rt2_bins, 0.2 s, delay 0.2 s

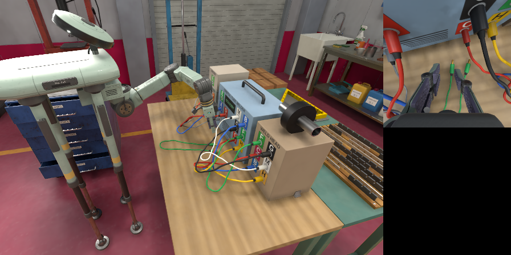R 590 -394 932, 23 -13 -97, -50 -87 0, 33. Base. Camera 33 -1096 1549, 42 70 -57, 86 -52 0

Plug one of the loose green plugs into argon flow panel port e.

0 126 126 113 129 127 126 185 128 128 128
